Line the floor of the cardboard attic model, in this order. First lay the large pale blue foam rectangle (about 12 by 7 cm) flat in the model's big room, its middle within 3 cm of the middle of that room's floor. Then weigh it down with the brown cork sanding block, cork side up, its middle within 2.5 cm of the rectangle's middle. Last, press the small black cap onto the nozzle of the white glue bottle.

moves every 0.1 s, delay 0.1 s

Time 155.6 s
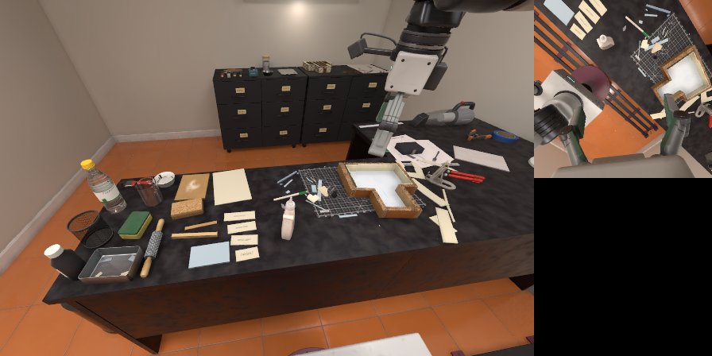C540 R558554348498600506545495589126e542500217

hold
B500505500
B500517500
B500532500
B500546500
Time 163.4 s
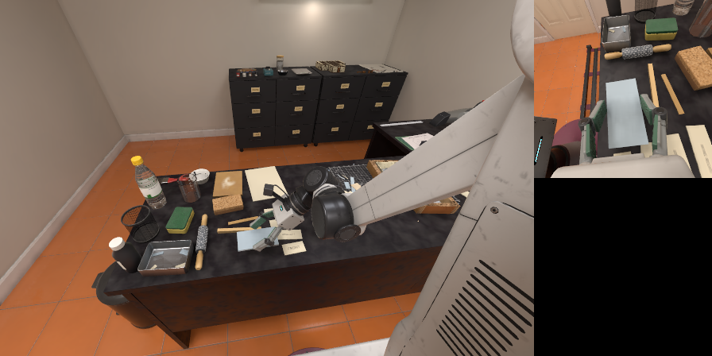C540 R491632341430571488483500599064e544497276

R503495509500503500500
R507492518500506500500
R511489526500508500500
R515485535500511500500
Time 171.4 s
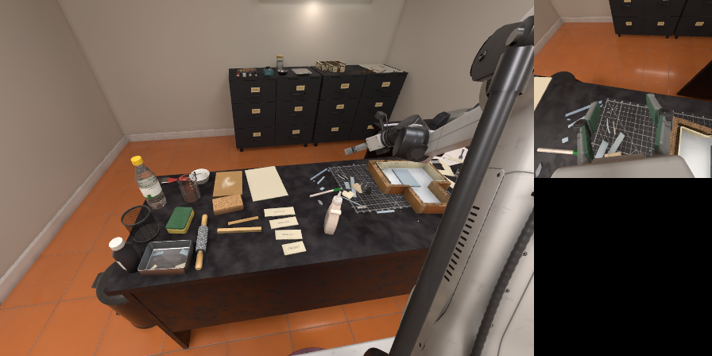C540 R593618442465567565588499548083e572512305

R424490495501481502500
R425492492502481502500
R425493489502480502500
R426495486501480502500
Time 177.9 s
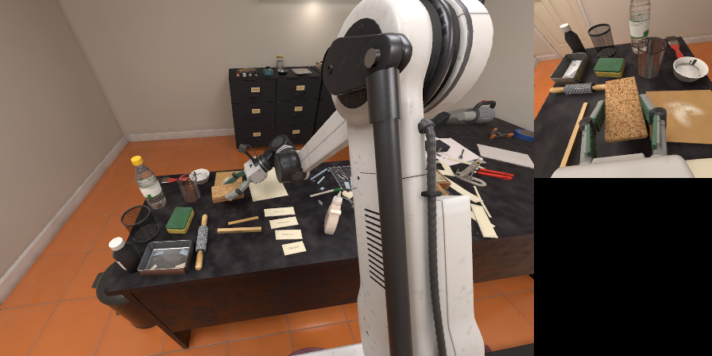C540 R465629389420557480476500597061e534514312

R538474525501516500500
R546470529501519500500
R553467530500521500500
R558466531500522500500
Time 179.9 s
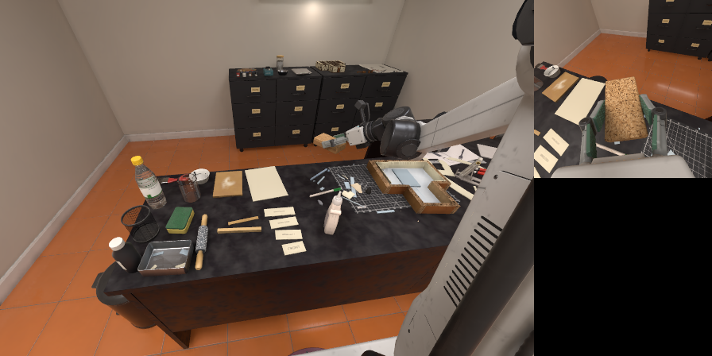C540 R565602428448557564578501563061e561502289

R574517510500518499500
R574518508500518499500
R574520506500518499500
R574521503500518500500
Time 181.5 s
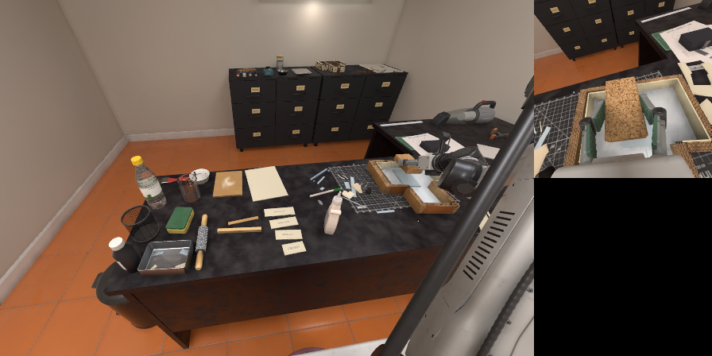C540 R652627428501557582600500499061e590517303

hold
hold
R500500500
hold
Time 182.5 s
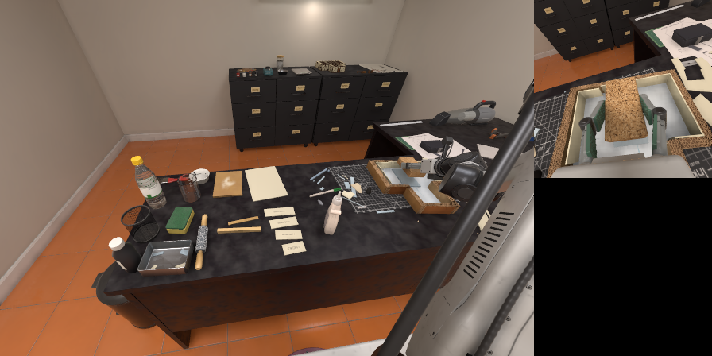C540 R656632427503557582600500496061e593519304

R500525500
R500518500
R500512500499500500515
hold
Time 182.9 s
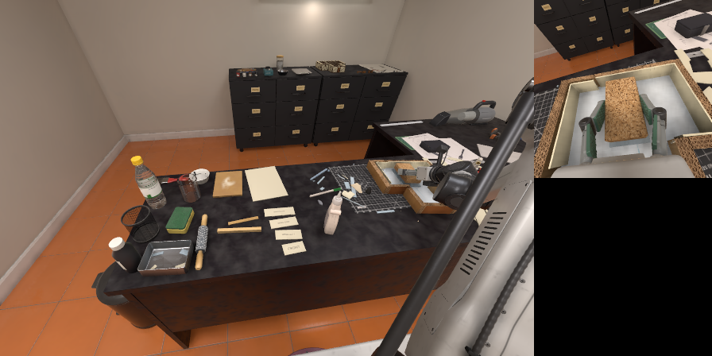C540 R656640427503557582600500496061e596524308

hold
hold
hold
hold
R500496500
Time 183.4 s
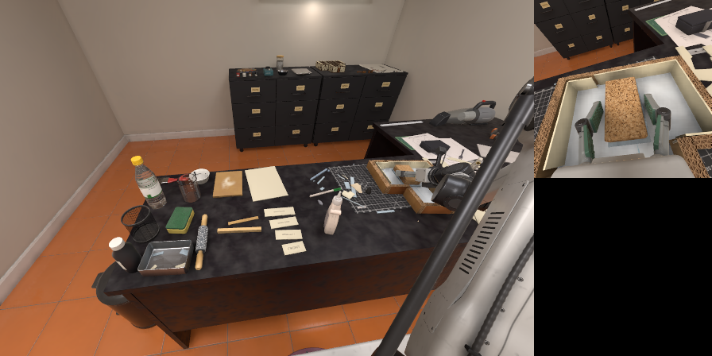C540 R656641427503558582600500496076e596524308

R500492500
R498485499
R496479499500500500497
R490471497500499500500
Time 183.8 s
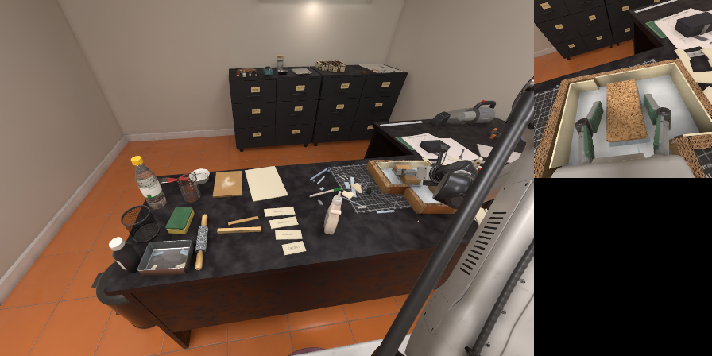C540 R655638427503558582600500496076e595523307

R483465495500498500494
R474460492499496500500
R466459490499495500494
R458463486498494500500
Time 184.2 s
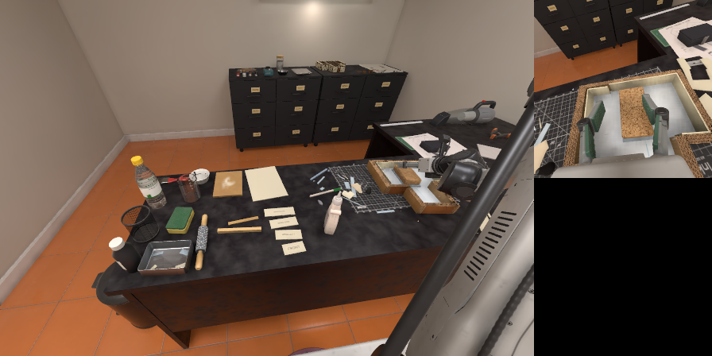C540 R650627425501558581600500499067e590516302

R451470483498493500494
R446482480498492500500
R444494478498491500494
R445507477497491500500
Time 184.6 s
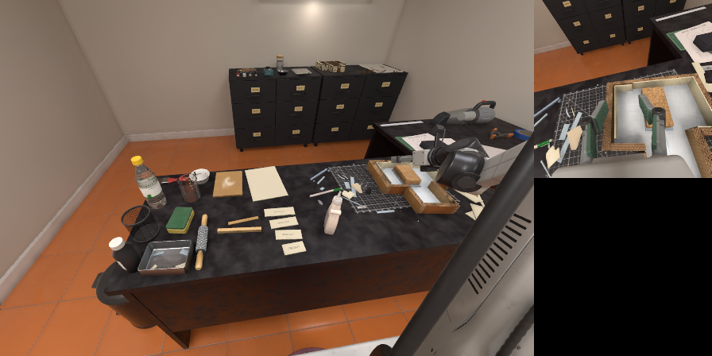C540 R634618420495560580600500507056e579508293

R447518476497491500495
R452526477497492500500
R457530478498493500500
R465529481498494500500
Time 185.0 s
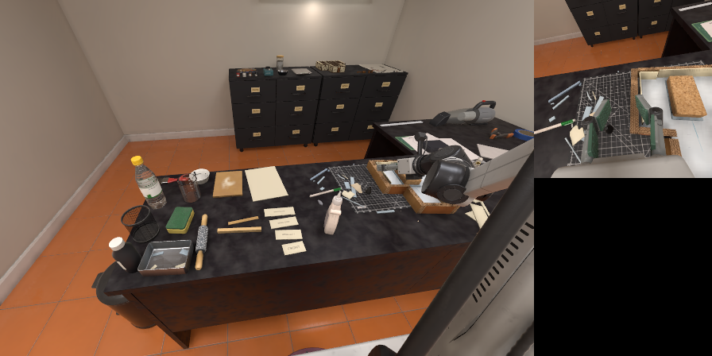C540 R617623412488563577599500516048e574505289

R472526485498495500497
R480520489498496500500
R486515492
R492509495499498500500
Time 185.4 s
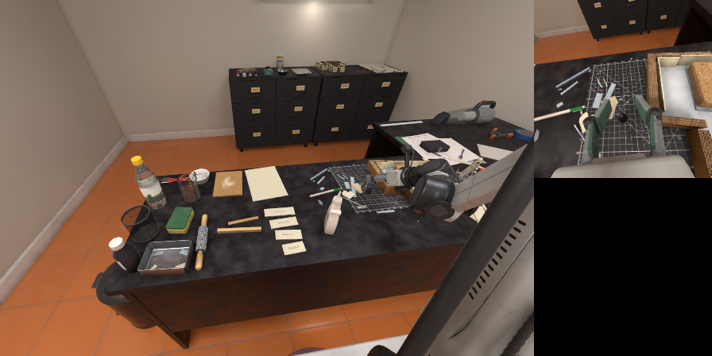C540 R608631407484564575598500521045e573505291

hold
hold
hold
hold
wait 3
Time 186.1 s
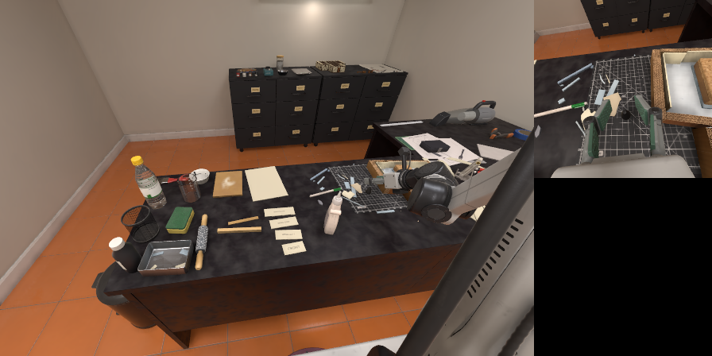C540 R606633406483564575598500522045e574506292

R500504500500498500492
R500508500500497500485
R500515500500495500500
R499520499500494500500
R499523499500495500500
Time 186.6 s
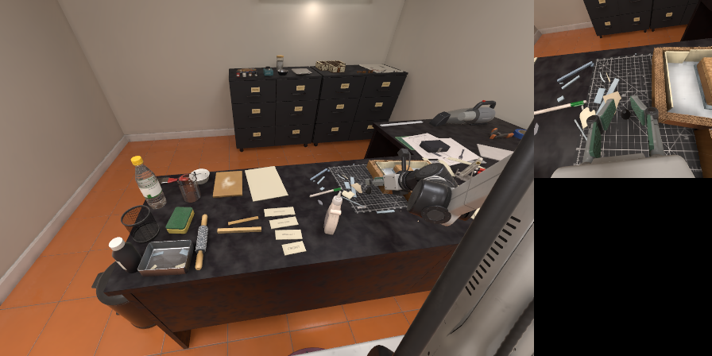C540 R606635406481564574597500525030e575507294

R500523500
R500519500
R500516500
R500511500
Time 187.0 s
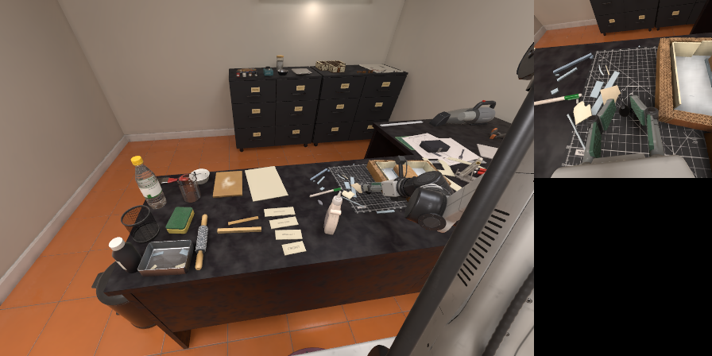C540 R606642406478564574596500529030e580511300

R500507500
hold
hold
hold
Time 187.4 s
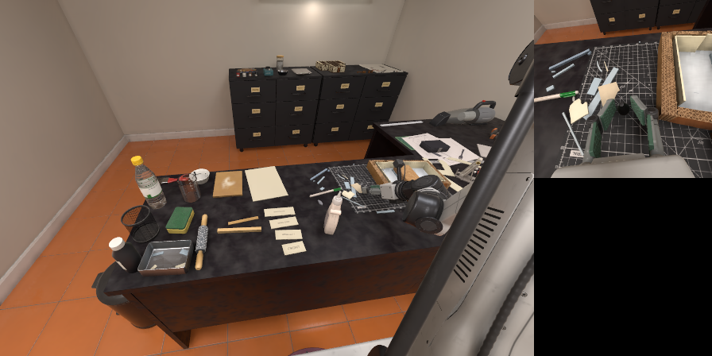C540 R606645406478564573596500529030e581513302

R500500500500500500486
hold
hold
hold
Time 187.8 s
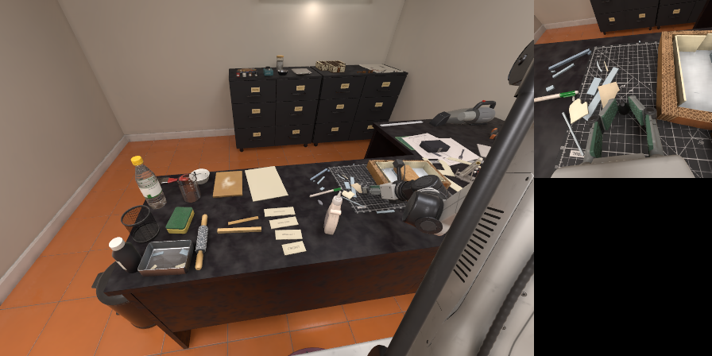C540 R606645406478564573596500529023e581513302

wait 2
R500497500500500500492
R500492500
R500483500
R500473500
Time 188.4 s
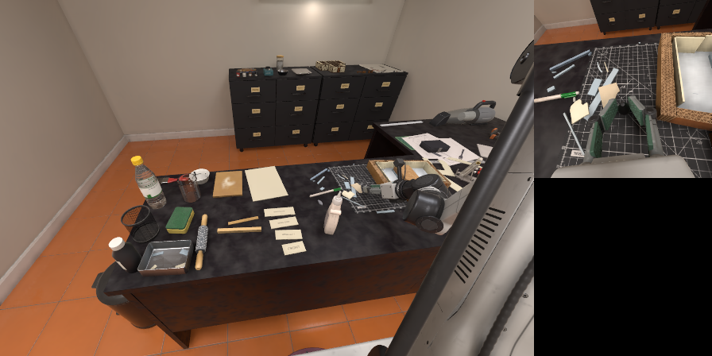C540 R606644406478564573596500529022e581512301

R499469499
R499472499
R500480500
hold
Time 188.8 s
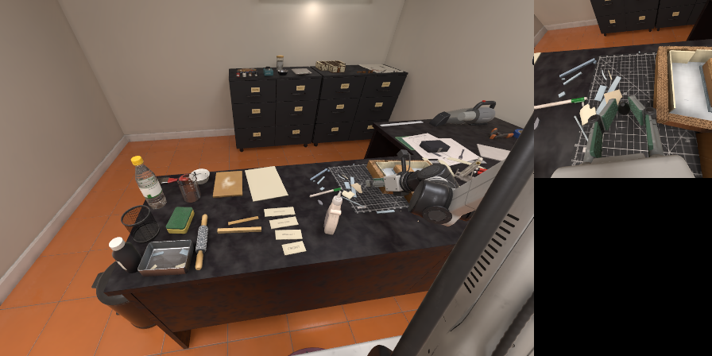C540 R606635406478564573596500529022e576508295

hold
R500499500
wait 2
R497496500500498500500
R493492500500496500500
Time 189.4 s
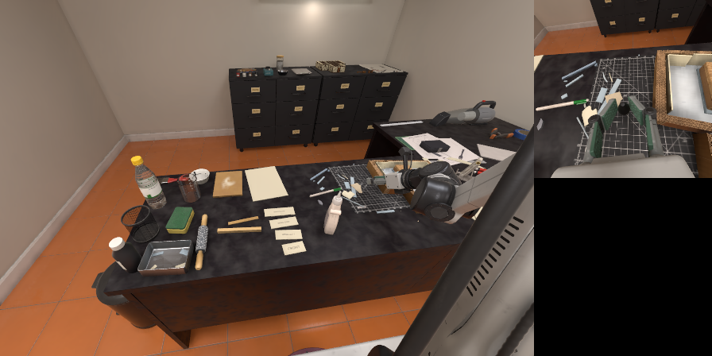C540 R606633406478564573596500529022e575507293

R486484499500493500500
R480478498500490500500
R472470495500487500500
R466464492500484500500
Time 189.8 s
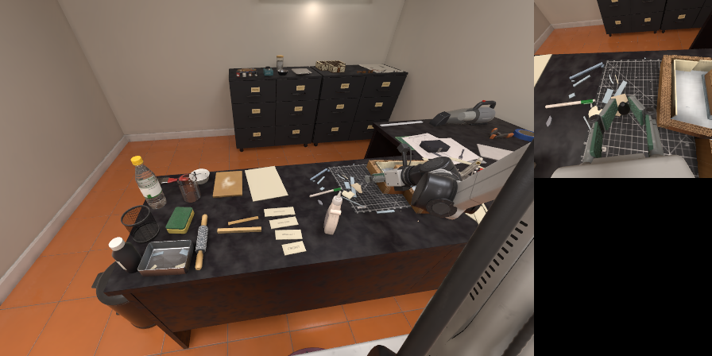C540 R602629406473564572594500535022e573505290

R458459488500480500500
R452456483500477501500
R448457477500475501500
R447460470500475501500
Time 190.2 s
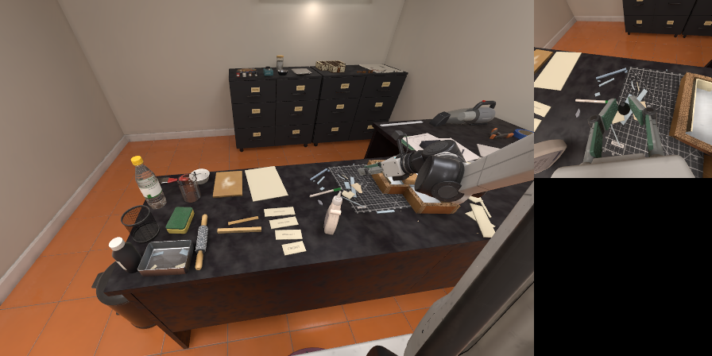C540 R588615402457565563583500556022e563499278

R447465464501474501500
R447471459501474501500
R449477453500474501500
R450483449500475501500
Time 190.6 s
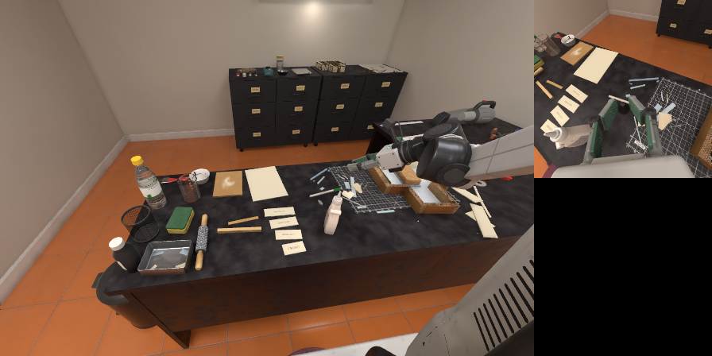C540 R572604392443565551566499575022e558497270

R454489448500476501500
R460493450500478501500
R468496456500482501500
R474498463499485501500
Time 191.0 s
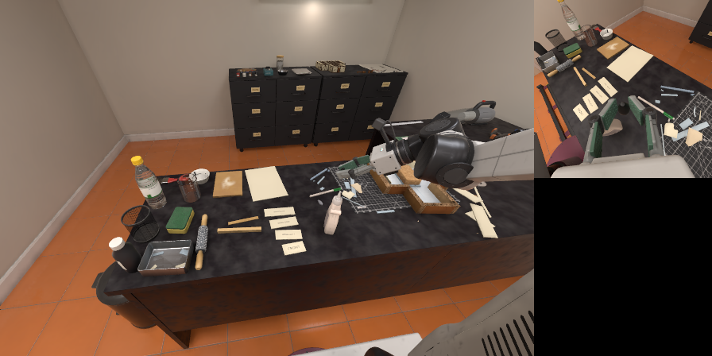C540 R555599374431565532542499591022e551495258

R481499472499489501500
R487500480499492500500
R493500488500495500500
hold
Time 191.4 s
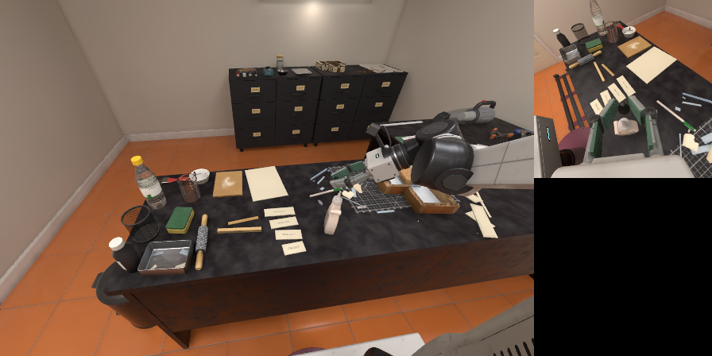C540 R550599365427564524531500595022e549494255

hold
hold
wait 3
R503502499
R506504499
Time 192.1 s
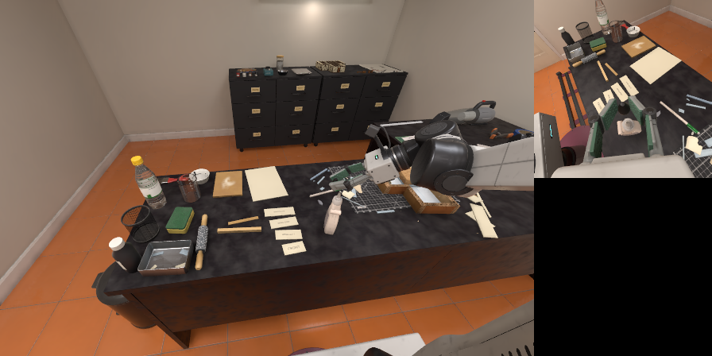C540 R549599364427564523529499596022e549494255

R511508497
R514510497
R513513497
R510515498
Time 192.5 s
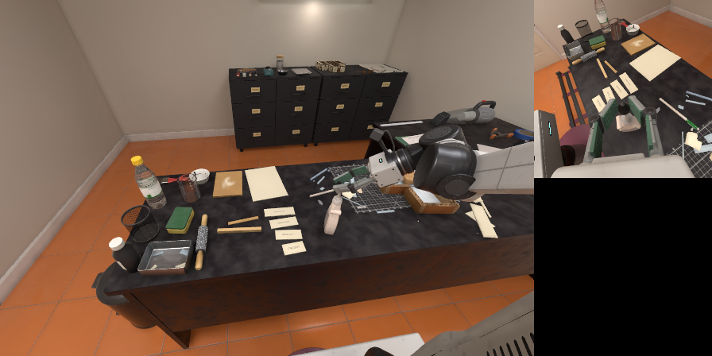C540 R552601363427564523529499596022e550495256

R506517499
R503517499
R501515499
R500512499
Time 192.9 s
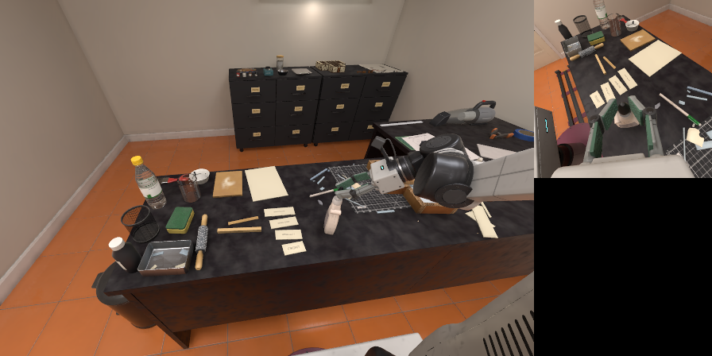C540 R554607362427564523529499596022e552495261

R500510500
R500508500
R500506500
R500504500
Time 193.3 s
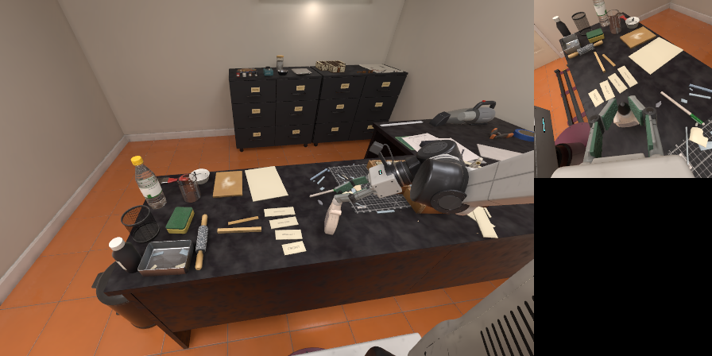C540 R554610362427564523529499596022e554495264

hold
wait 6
R500501500
R500499500
R500498500
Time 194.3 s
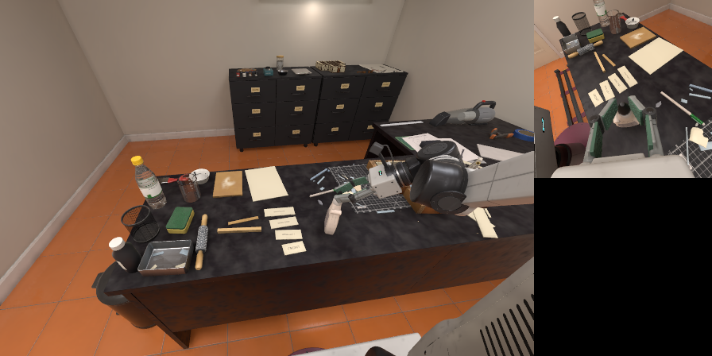C540 R554610362427564523529499596022e554495264

R500496500499500500500
hold
R500497500
hold
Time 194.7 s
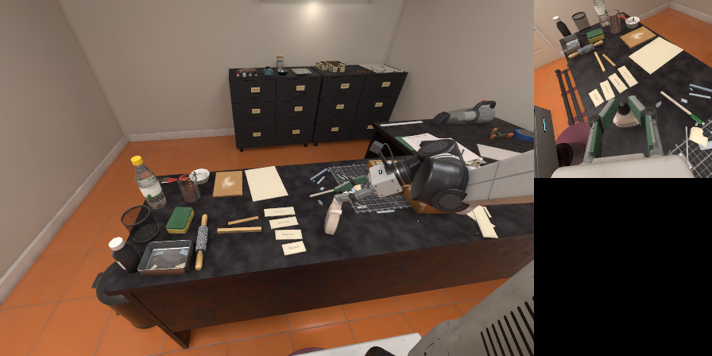C540 R554609362427564522529500596022e554495263

hold
hold
R500502500
R500503500
R500504500
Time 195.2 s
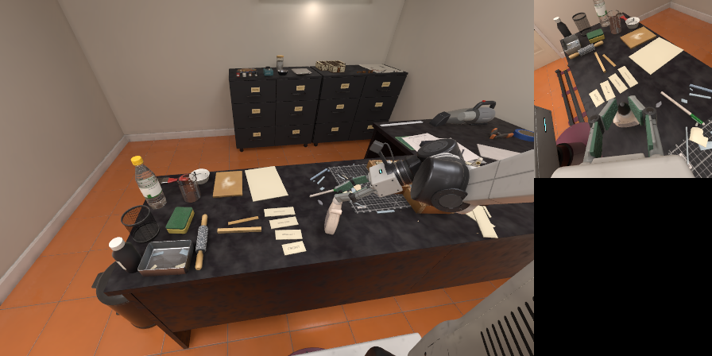C540 R554609362427564522529500596022e554495263

R500503500500500500510
R500502500
hold
hold
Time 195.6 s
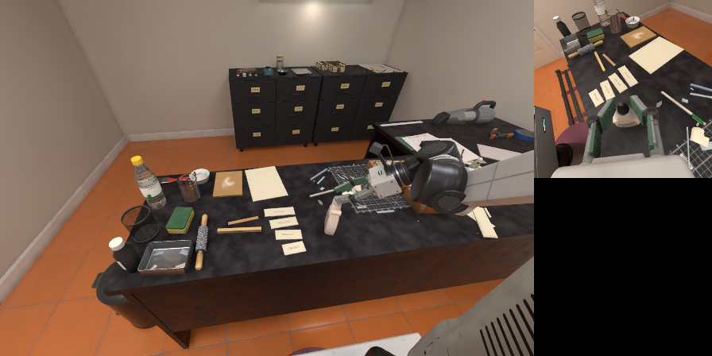C540 R554610362427564522529500596033e554495264

R500500500500500500506
R500498500
R500494500500500500514
R501488500
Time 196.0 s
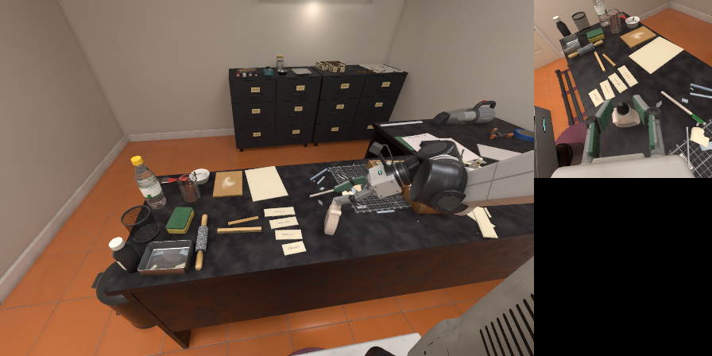C540 R554610362427564522529500596041e554495264

R503482500500500500526
R507476498
R511471497500500500532
R517469495
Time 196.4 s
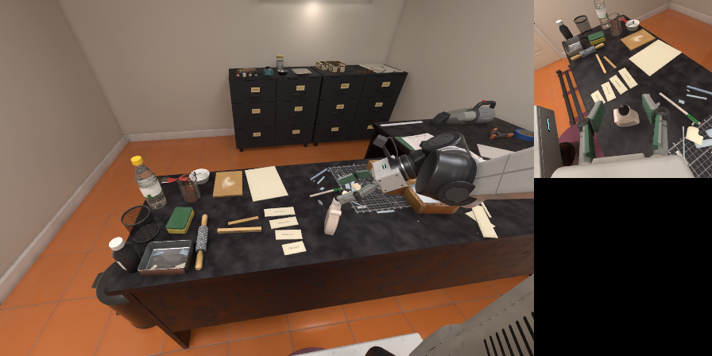C540 R556604362427564522529500596074e552495260

R521469494500500500525
R523471493
R521474493500500500512
R517480494
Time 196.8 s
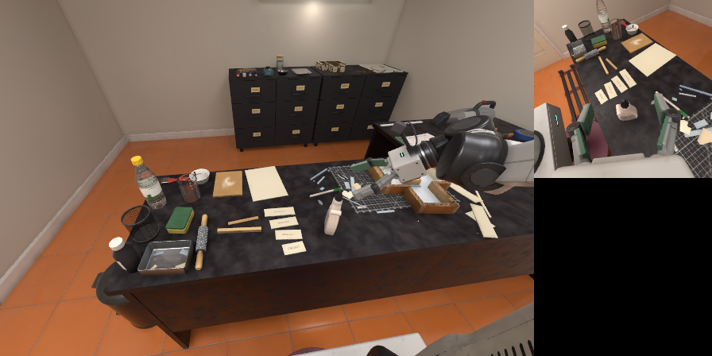C540 R562594360427565522529500596107e549494255

R511486496
R506492498
hold
hold
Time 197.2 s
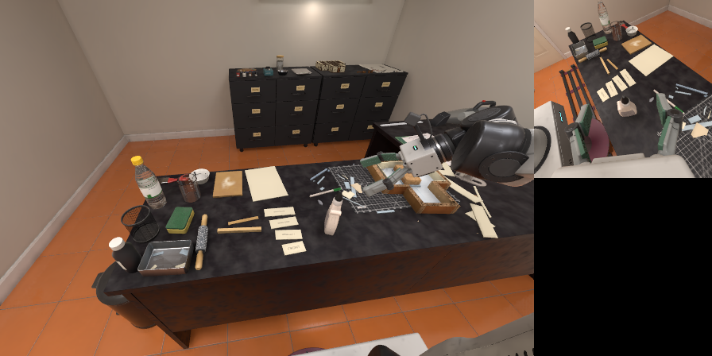C540 R566589359427565522529500596110e548494252

hold
hold
hold
R501500500
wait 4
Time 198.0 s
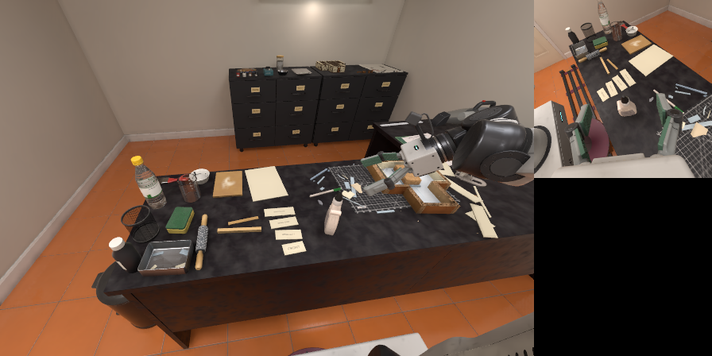C540 R566589359427565522529500596110e548494252

hold
hold
hold
hold
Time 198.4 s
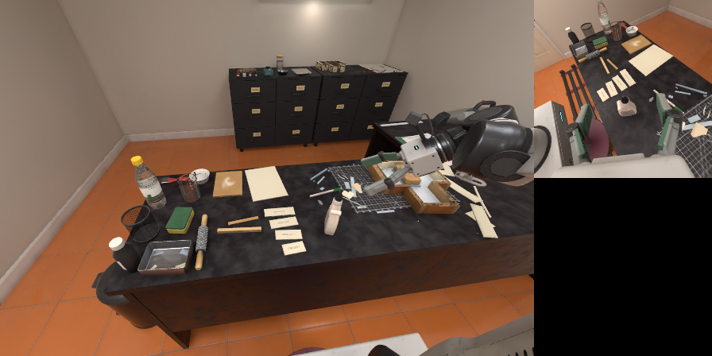C540 R566589359427565522529500596110e548494252

hold
hold
hold
hold
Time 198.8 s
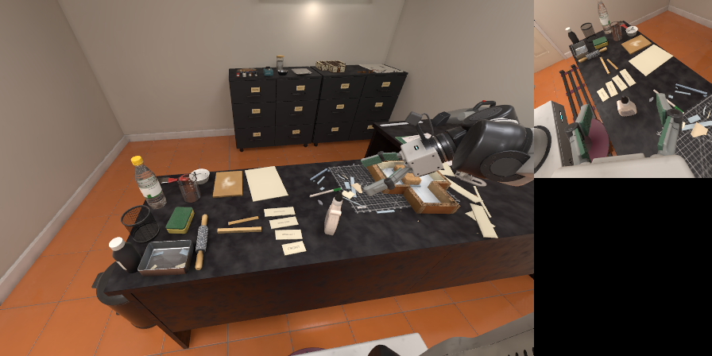C540 R566589359427565522529500596110e548494252

done
